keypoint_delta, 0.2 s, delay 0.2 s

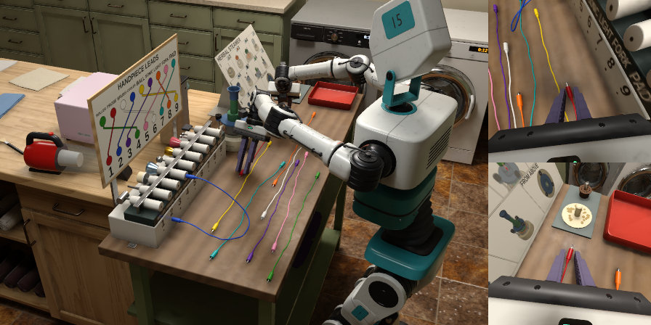R 173 1101 2118, 11 82 57, 98 0 -18, 23. L -10 1101 1634, -25 87 -43, -86 0 51, 20. Base. Camera 1119, 0 55 84, 100 0 0

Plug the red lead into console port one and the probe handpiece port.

R500500500523500495477500504 L500500500517500490483500510 B500500500
